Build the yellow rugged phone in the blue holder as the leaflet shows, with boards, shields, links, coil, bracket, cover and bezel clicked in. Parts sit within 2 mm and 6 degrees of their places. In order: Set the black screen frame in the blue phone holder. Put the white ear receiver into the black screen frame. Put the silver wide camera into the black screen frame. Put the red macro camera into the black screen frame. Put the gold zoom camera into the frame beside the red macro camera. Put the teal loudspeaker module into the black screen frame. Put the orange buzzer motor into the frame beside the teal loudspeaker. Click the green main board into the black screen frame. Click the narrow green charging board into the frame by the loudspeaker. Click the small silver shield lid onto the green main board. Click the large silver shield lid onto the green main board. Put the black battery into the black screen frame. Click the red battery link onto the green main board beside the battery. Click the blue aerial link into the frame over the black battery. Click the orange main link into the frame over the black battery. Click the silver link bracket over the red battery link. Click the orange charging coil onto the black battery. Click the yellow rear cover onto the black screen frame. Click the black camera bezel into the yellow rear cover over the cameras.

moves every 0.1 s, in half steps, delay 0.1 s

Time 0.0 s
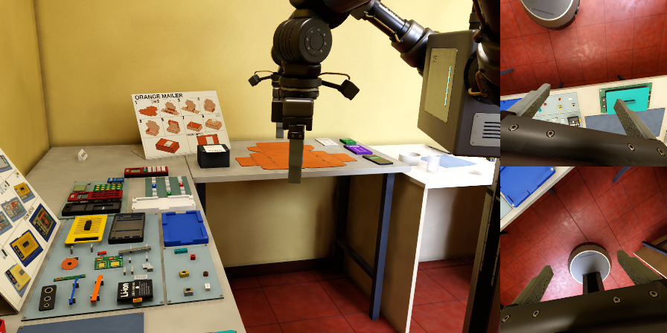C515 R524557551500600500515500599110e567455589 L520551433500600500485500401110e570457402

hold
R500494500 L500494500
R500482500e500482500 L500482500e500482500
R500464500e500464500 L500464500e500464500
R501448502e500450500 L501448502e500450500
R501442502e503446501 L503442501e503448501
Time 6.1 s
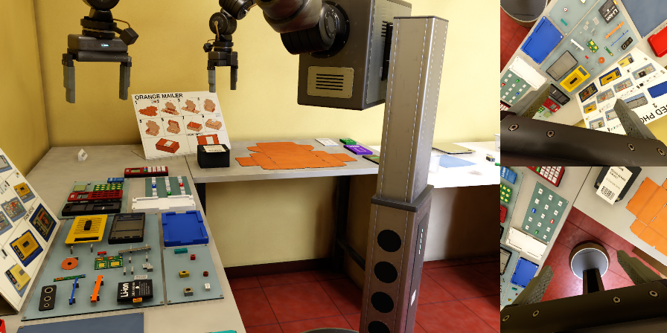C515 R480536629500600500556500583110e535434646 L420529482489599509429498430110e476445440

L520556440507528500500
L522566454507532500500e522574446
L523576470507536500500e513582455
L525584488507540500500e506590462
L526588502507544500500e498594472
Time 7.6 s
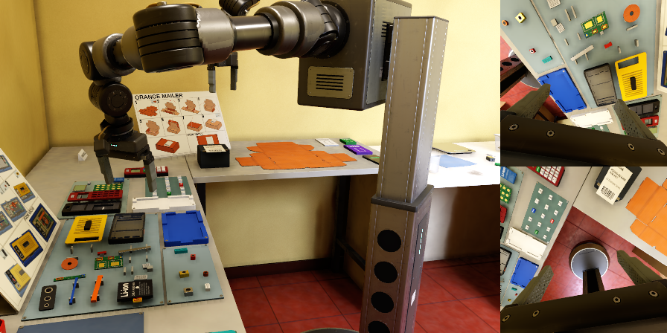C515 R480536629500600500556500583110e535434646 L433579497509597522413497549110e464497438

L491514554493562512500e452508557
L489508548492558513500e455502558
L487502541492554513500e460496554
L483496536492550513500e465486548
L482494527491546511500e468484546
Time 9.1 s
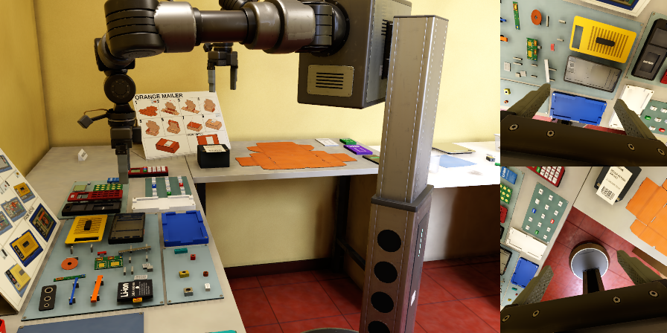C515 R480536630500600500556500583110e534434646 L424578513500600500479500598110e447491461

hold
L499512503500520500483e498494504
L498524504500542500500e493494512
L496542508500570500500e492506517
L493552512500590500500e491514523
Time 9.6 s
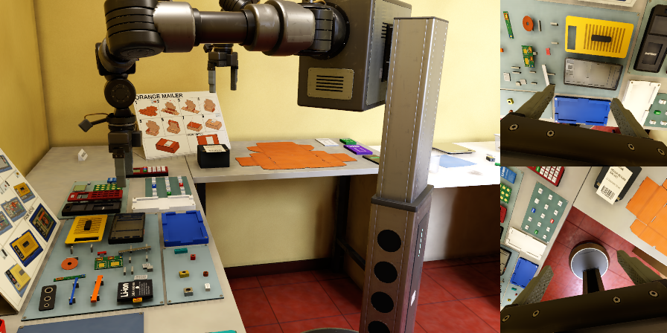C515 R480536630500600500556500583110e535434646 L424582514500600500504500600093e446490463

L493566512500606500500e491524526
L492564513501610502500e489528530
L493568512501612502500
L492566513501612502500
L493562512501602502500
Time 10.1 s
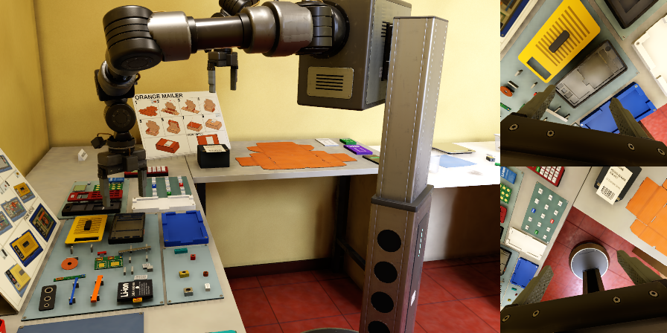C515 R480536629500600500556500583110e535434646 L422599517500600500581500558093e444497470

L495556511500586500500
L497550507500556500500
L498542504500530500500
L500528500
hold
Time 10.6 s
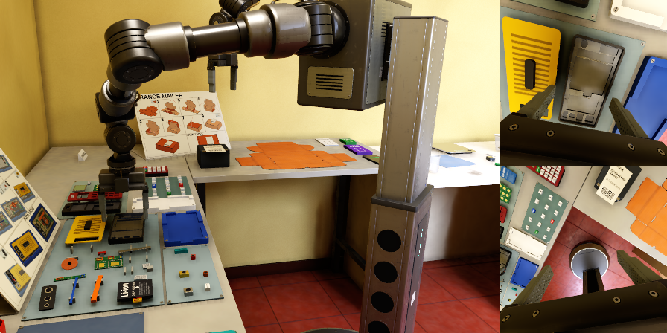C515 R480536630500600500556500583110e535434646 L421610518500600500598500518093e443503476

hold
hold
hold
hold
L503514505
L508526509
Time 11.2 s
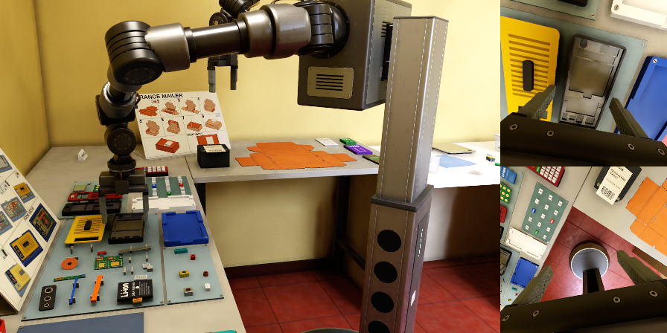C515 R480536630500600500556500583110e535434646 L421611518500600500598500518093e443503476

L508532509
L503526505
L500518500
L500512500501502502500
hold
